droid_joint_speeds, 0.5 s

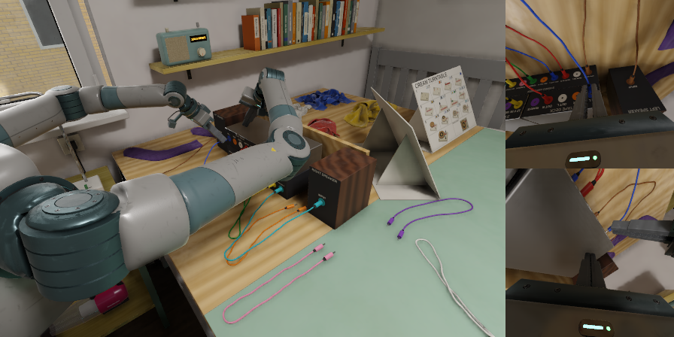R joints 78 23 -56 59 84 -71 17, 862 -105 178, 35 56 -75, -29 82 49, 1. L joints 90 18 -92 82 70 -59 37, 793 -22 130, 48 -31 -82, 53 85 0, 10. Torso joints 667. Base. Camera -64 -543 595, 77 35 -53, 38 -92 -7

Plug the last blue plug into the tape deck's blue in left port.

[0.00, 0.00, 0.00, 0.00, 0.00, 0.00, 0.00, 0.95, 0.00, -0.03, 0.01, -0.07, 0.02, 0.01, -0.04, 1.00, 0.000, 0.000, 0.000, 0.000]
